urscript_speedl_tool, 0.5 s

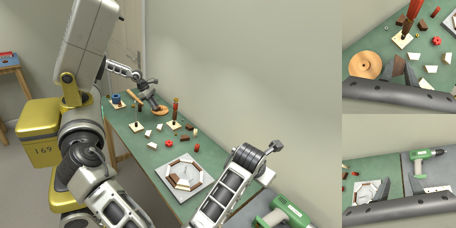R 305 515 403, 46 79 40, 66 0 -75, 46. L -48 672 988, 53 82 -21, -36 -1 -93, 27. Base. Camera 780, 4 59 81, 100 -7 0

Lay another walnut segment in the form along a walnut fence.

speedl(in_tool([0.000, 0.000, 0.000, 0.00, 0.00, 0.00]), a=5) # right
rq_move(148) # right
speedl(in_tool([0.182, 0.124, 0.016, 0.29, -0.01, -0.41]), a=5) # left
rq_move(221) # left
set_base([0.000, 0.000, 0.000])
